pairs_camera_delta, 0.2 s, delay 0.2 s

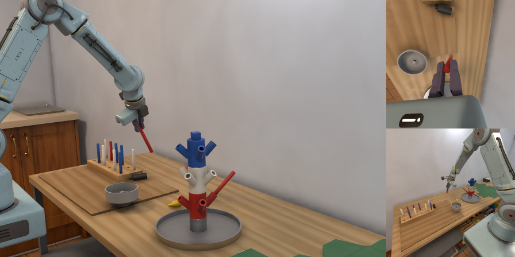R -183 -8 1428, 10 80 60, 66 -50 55, 10. Base. Camera 521, -3 -98 -20

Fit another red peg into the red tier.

position x=+30 y=+36 z=-98 rotation rx=+4.0 ry=+5.1 rz=-6.8 grip=-10
